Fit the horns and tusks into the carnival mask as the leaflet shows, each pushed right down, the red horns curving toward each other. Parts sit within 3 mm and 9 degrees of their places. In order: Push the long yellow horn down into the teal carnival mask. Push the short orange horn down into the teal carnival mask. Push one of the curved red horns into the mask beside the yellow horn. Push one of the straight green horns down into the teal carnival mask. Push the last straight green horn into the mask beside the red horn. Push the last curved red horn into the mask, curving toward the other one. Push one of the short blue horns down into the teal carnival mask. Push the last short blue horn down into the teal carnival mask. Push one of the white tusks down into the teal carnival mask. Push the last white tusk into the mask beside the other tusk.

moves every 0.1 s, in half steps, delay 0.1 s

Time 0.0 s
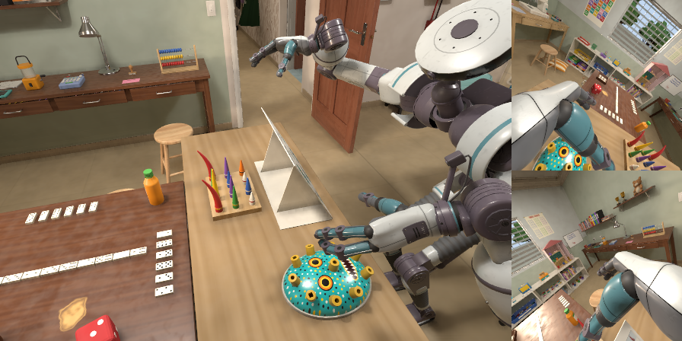C537 R506587518431552450437491577119t521487652i530630654m506630655e588621618 L542618360447546571574485565119t521513652i530370654m506370654e654683310

hold
Li499500500m500502500
Li497500500m500524498
Li494500500m500554482
Li493500499m502566454
Lm503547449
Lm502520464
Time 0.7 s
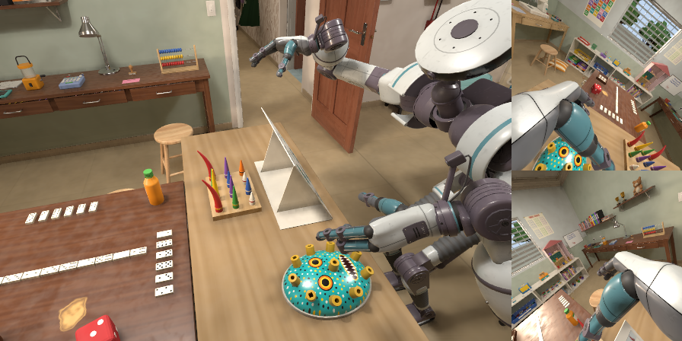C537 R506587518431552450437491577119t521487652i530630654m506630655e588621618 L542618360447546571574485565086t521514652i522374654m508441612e654683310

hold
Lm500502492
Lm500500494
R500496500 L500496500
R502488501e497496497 L500488500e509482493
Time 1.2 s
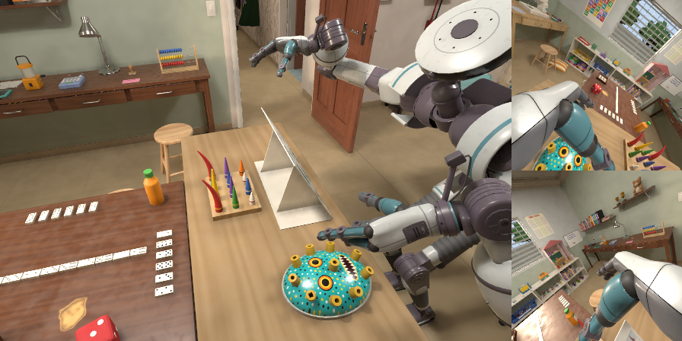C537 R506587518431552450437491577119t521487652i530630654m506630655e588621618 L542617360447546571574485565083t521514652i522375654m508445593e654683310

R502478501e495490496 L502478501e516466491
R502468501e496480494 L502468501e519456490
R502460501e496472494 L502460501e516450491
R500452500e494466493 L500452500e514442490
R500444500e490462492 L501444498e511434487
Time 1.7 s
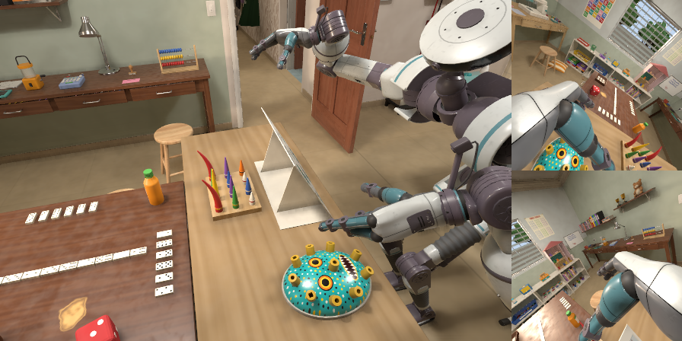C537 R506577518431552450437491577119t521487652i530630654m506630655e587615617 L542607360447546571574485565084t521514652i522375654m508445593e657671308

R501442498499500502500e490460492 L501442498499500502500e509434488
R501450498e494462493 L500448500e507444492
R500454500e498462495 L500454500e506450496
R500456500e500462496 L500456500e506450496
R500456500e501460498 L500458500e505452498
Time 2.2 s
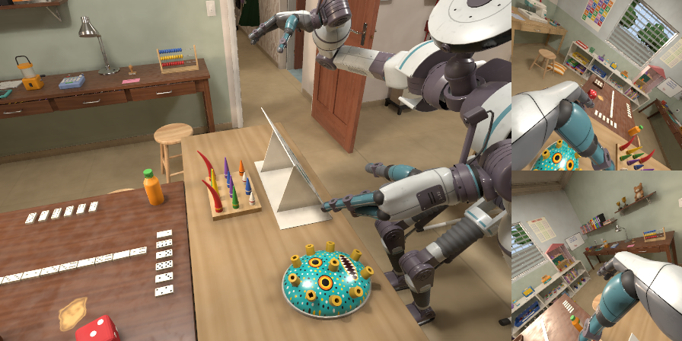C537 R506564518431552450437491577119t521487652i530630654m506630655e585605615 L542594360446545571575486565084t521514652i522375654m508445593e659656305

R500456500e499460497 L500456500e505452498
R500456500e501460498 L500456500e505454498
R502456501e501460498 L500456500e505454498
R502456501e501460498 L500456500e505452498
R502454501e503458499 L500454500e505452498
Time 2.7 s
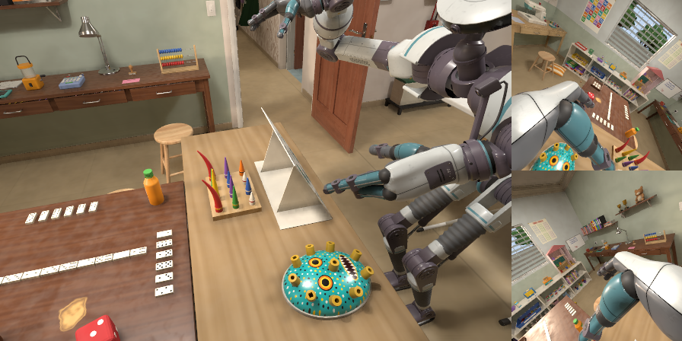C537 R506554518431552450437491577119t521487652i530630654m506630655e585595614 L542584360446545571575486565084t521514652i522375654m508445593e660644305

R500454500e503456499 L500454500e505450498
R500456500e504456500 L502458501e506454500
R500454500e505456498 L502454501e506452500
R502454501e508454501 L500454500e508452503
R502452501e509450499 L500452500e508448503
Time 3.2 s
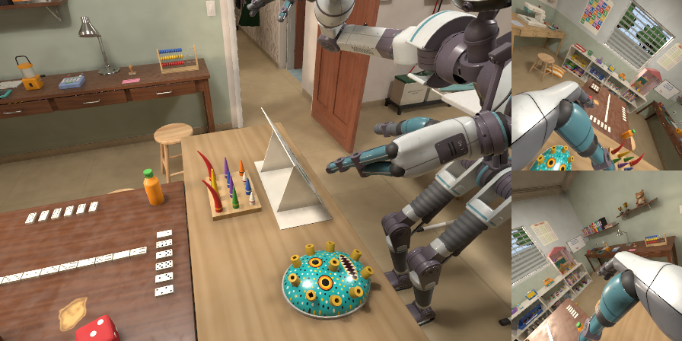C537 R506542518431552450437491577119t521487652i530630654m506630655e586584614 L542572360446545571575486565084t521514652i522375654m508445593e661631305

R502448501e509448499 L502450501e508446501
R500450500e511448500 L502450501e510448502
R500454500e513448500 L501452498e512448502
R500456500e515450499 L498454499e511448504
R500460500e517452500 L498460499e514450507
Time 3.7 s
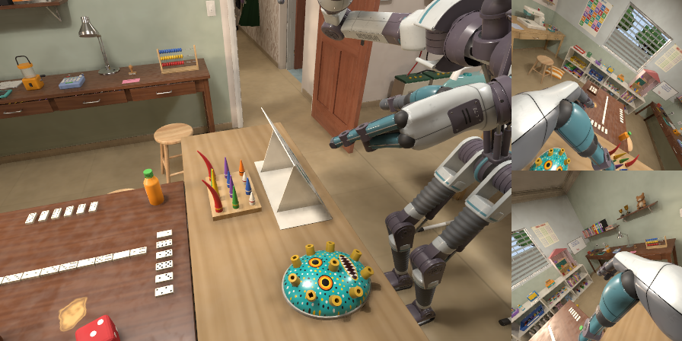C537 R507529518431552450437491577119t521487652i530630654m506630655e589571614 L543560360446545571575486565084t521514652i522375654m508445593e663618306

R498470499e523452502 L500472500e519458511
R496486499e518468502 L498486499e518470509
R496498499501500498500e507486498 L498498499501500498500e510482502
R494508498 L496506500e503494497
Le499496497
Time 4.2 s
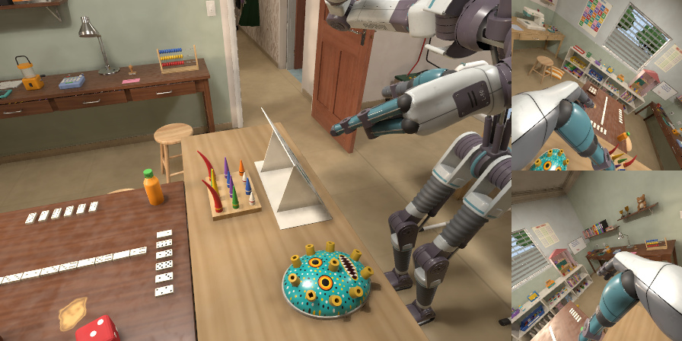C537 R505527518431553450437491577119t521487652i530630654m506630655e593564614 L542557360447546572575485565084t521514652i522375654m508445593e667611307

hold
hold
hold
E497507
E488527
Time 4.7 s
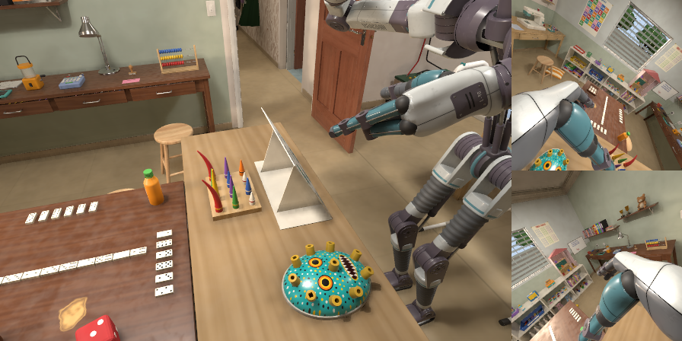C537 R506526518431552450437491577119t521487652i530630654m506630655e593564614 L542557360447546571575485565084t521514652i522375654m508445593e667611307

E475554
E467572
E468569
hold
hold
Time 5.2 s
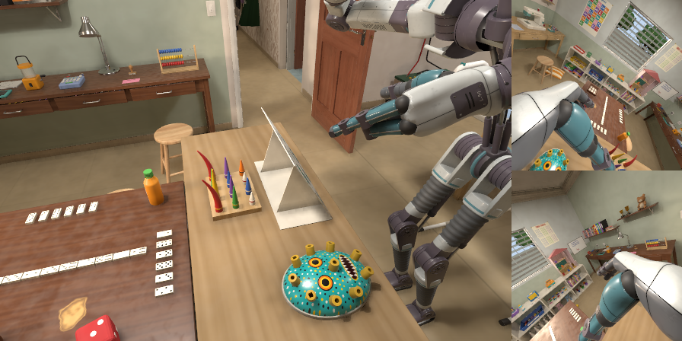C537 R505526518431552450437491577119t521487652i530630654m506630655e593564614 L542557360447546571575485565084t521514652i522375654m508445593e667611307

hold
hold
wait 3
B501501500
B509506500
B520514500
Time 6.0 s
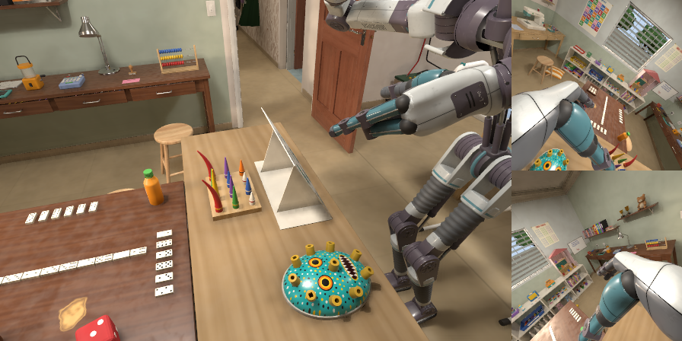C537 R505526518431552450437491577119t521487652i530630654m506630655e592564613 L542556360447546571575485565084t521514652i522375654m508445593e666611306

B532523500
B540529500
B543531500
B539528500
L504496503500500500500 B531522500
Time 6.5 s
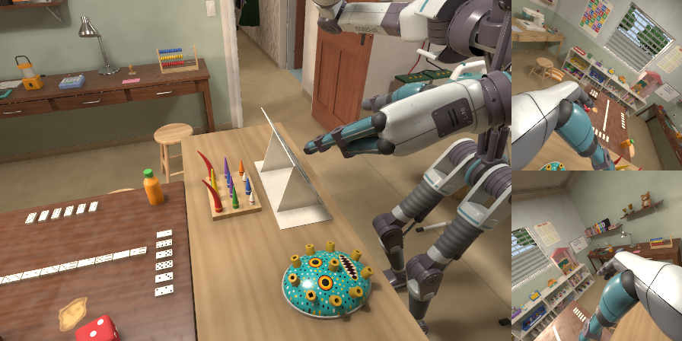C537 R489527501431553450437491577119t521487652i530630654m506630655e576564597 L526557343447546571574485565084t521514652i522375654m508445593e650611290

B519514500
hold
hold
hold
hold
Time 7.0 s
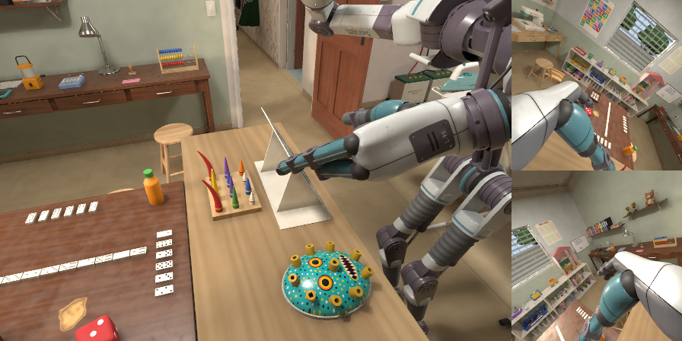C537 R485526496431552450437491577119t521487652i530630654m506630655e572564593 L521556338447546571575485565084t521514652i522375654m508445593e646611285

hold
L495504495
hold
hold
hold
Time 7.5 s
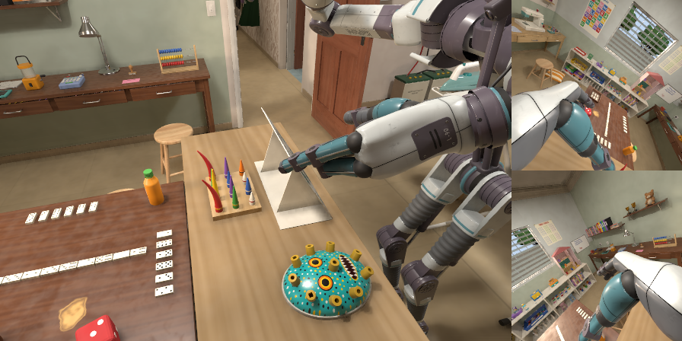C537 R484526496431552450437491577119t521487652i530630654m506630655e572564592 L521557338447546571574485565084t521514652i522375654m508445593e646611285

hold
R507512506500496500500 L492508511498504500500t500499500i499501500
R514528511498490500500 L481518523498508502500t500496501i499505500
R526546522498486500500 L471528539496512501500t500493501i500507500
R537554530496482499500 L467534552495516503500t500491501i500507499
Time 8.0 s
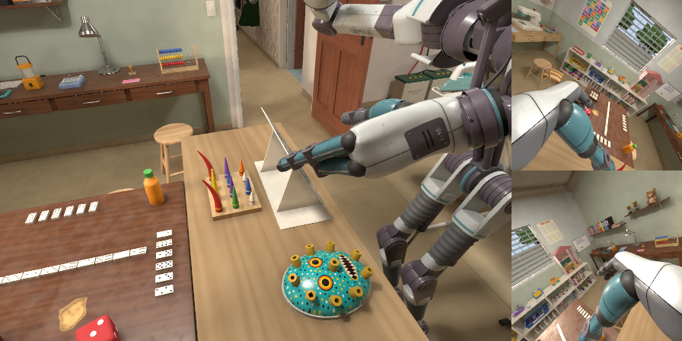C537 R486530497433552447434491574119t521486652i530630654m506630655e582563599 L519559341449546573577486562078t522511652i521381656m508445593e643612286

R543560531496480499500 L464536556493518503500t500489501i500506499
R541558529496478499500 L464540554494518501500t500489500i500507499
R540558525498478500500 L465538552496518501500t500489500i500508500
R541564527498476498500e656402524 L458544555495520503500t500489500i500510500
R548578533496472497500e657418512 L450550565493522503500t500490500i500510500
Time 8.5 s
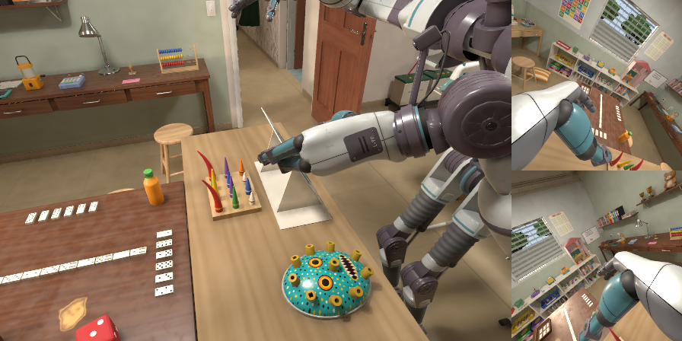C537 R496545504444551435422493562119t521486652i530630654m506630654e619543612 L510569355461550577586490550055t522494653i521393655m508445593e633616291

R553584538494470499500 L446556574491524502500t500490500i500511500
R558590537492470498500 L444556582491526504500t500490500i501511500
R562590527494470499500 L444556580491526504500t500490500i501511500
R562592515495468497500 L445556578491524502500t500491500i500505500
R560592504495468497500 L443558576491524502500t500491500i500505500
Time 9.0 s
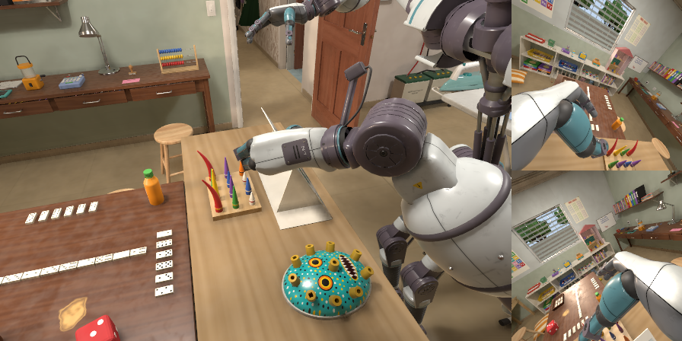C537 R511566511463549421409496541119t521486652i530630654m506630654e648528611 L496583374477556580595495530031t522479653i522410655m508445593e617622300

R560592498495470497500 L443558578491526502500t500500499
R561590492496470499500 L443558580491526504500t500496499i501509499m500500498
R562588484496470499500 L444556580491524504500t500499500i500502500m500501500
R562588476496470497500 L446558581491524504500t500497500m500500501
R561588470496470497500 L445556578493524503500t500500501i499500500m500500501
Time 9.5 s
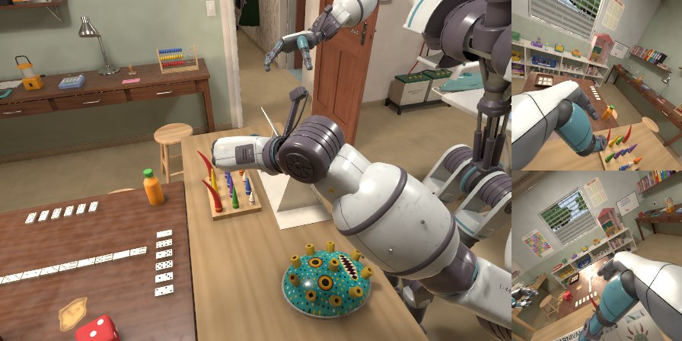C537 R528589509485546413401498516119t521486652i530630654m506630654e650524610 L482598394495562579600499508022t522473653i523415655m508446592e600626313

R560586466496470497500 L443558578493524503500t500494499i501506499m500500498
R561586464496470497500 L443558578491526502500t500498500i500499500m501500500
R560582466496470497500e442506504 L444558580491526504500m500500501
R558580467496472499500e440514506 L444556580491524504500
R549566471498478500500e448520504 L446558581491524504500
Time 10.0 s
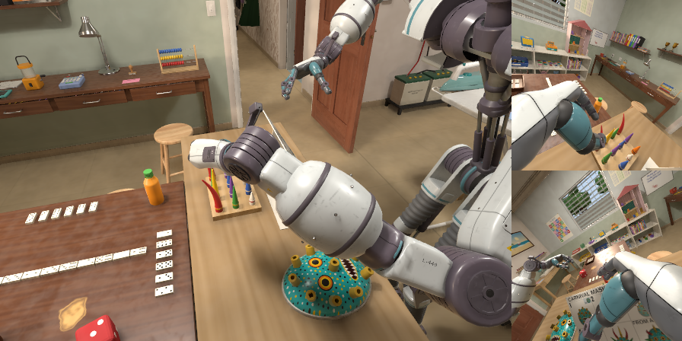C537 R544610500508543410400500491119t521486652i530630654m506630654e638527611 L468613413511567573599501484020t522470653i523414655m509446593e583625330

R535550479498484498500e464520505 L444554580491524504500
R521530488500490498500 L446556581491524504500
R509514494500494500500 L446558581491524504500
L447556579491524504500
L449552577491522504500
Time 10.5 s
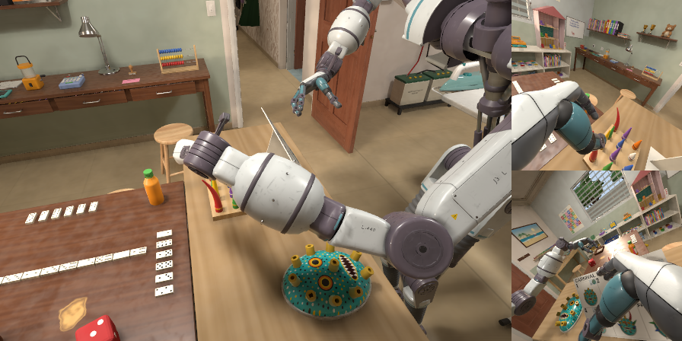C537 R551619496517542411402500481119t521486652i530630654m506630654e633530611 L454628433525573564592501462020t522470653i523414655m508446593e565619351

L458544565491518502500
L470534547493514503500
L483518525
R502498500 L492506509498502502500
L498502500
